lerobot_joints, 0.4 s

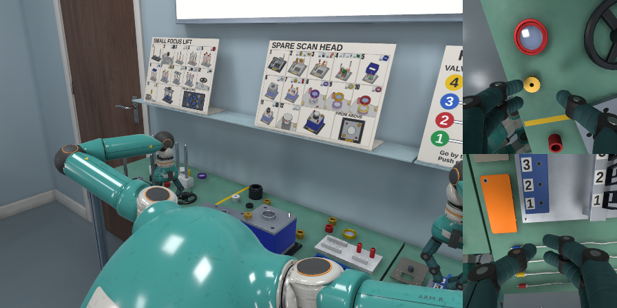R joints 121 119 -60 120 -62 106 -54, 367 -402 157, 1 0 -100, -1 -100 0, 7, tips 0 -13 146, 12 12 147, -12 12 147. L joints 123 133 -85 125 -73 89 4, 333 467 52, 0 -1 -100, 97 -26 0, 39, tips 0 29 145, 12 -28 147, -12 -28 146. Torso joints 276. Base. Camera -383 -443 651, 72 61 -34, 65 -76 0
{"right_j1.pos": 120.9, "right_j2.pos": 119.2, "right_j3.pos": -59.7, "right_j4.pos": 119.7, "right_j5.pos": -62.0, "right_j6.pos": 105.9, "right_j7.pos": -54.4, "right_grip.pos": 6, "right_thumb_x.pos": 0.0, "right_thumb_y.pos": -12.7, "right_thumb_z.pos": 145.6, "right_index_x.pos": 11.5, "right_index_y.pos": 11.6, "right_index_z.pos": 147.0, "right_middle_x.pos": -11.5, "right_middle_y.pos": 11.7, "right_middle_z.pos": 147.0, "left_j1.pos": 122.7, "left_j2.pos": 133.5, "left_j3.pos": -84.5, "left_j4.pos": 125.5, "left_j5.pos": -72.9, "left_j6.pos": 89.4, "left_j7.pos": 4.3, "left_grip.pos": 31, "left_thumb_x.pos": 0.0, "left_thumb_y.pos": 28.8, "left_thumb_z.pos": 145.4, "left_index_x.pos": 11.5, "left_index_y.pos": -27.7, "left_index_z.pos": 146.6, "left_middle_x.pos": -11.5, "left_middle_y.pos": -27.7, "left_middle_z.pos": 146.4, "t1.pos": 275.8, "forward.pos": 0.0, "left.pos": 0.0, "turn_left.pos": 0.0}

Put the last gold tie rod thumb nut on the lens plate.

{"right_j1.pos": 120.9, "right_j2.pos": 119.2, "right_j3.pos": -59.7, "right_j4.pos": 119.7, "right_j5.pos": -62.0, "right_j6.pos": 105.9, "right_j7.pos": -54.4, "right_grip.pos": 6, "right_thumb_x.pos": 0.0, "right_thumb_y.pos": -12.8, "right_thumb_z.pos": 145.6, "right_index_x.pos": 11.5, "right_index_y.pos": 11.1, "right_index_z.pos": 147.0, "right_middle_x.pos": -11.5, "right_middle_y.pos": 12.2, "right_middle_z.pos": 147.1, "left_j1.pos": 121.3, "left_j2.pos": 134.3, "left_j3.pos": -86.6, "left_j4.pos": 127.0, "left_j5.pos": -74.4, "left_j6.pos": 86.3, "left_j7.pos": 3.9, "left_grip.pos": 31, "left_thumb_x.pos": 0.0, "left_thumb_y.pos": 28.9, "left_thumb_z.pos": 145.4, "left_index_x.pos": 11.5, "left_index_y.pos": -27.8, "left_index_z.pos": 146.5, "left_middle_x.pos": -11.5, "left_middle_y.pos": -27.8, "left_middle_z.pos": 146.3, "t1.pos": 275.8, "forward.pos": 0.0, "left.pos": 0.0, "turn_left.pos": 0.0}
